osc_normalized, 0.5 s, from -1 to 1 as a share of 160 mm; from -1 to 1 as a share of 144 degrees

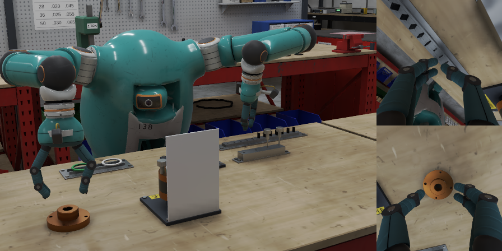R 650 -428 938, 14 -5 -99, -26 -96 1, 58, tips 0 -38 145, 12 37 146, -12 37 146. L 371 199 928, -27 7 -96, 68 -69 -24, 5, tips 0 12 146, 12 -11 147, -12 -10 146. Base. Camera 1627 -632 1320, -86 43 -26, 45 89 -2

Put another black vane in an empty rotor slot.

[0.000, 0.000, 0.000, 0.000, 0.000, 0.000, 0.08, 0.000, 0.000, 0.000, 0.000, 0.000, 0.000, 0.000, 0.000, 0.000, -0.055, 0.246, -0.071, -0.003, -0.001, -0.006, 0.92, 0.000, 0.000, 0.000, 0.000, 0.000, 0.000, 0.000, 0.000, 0.000, 0.000, 0.000, 0.000]
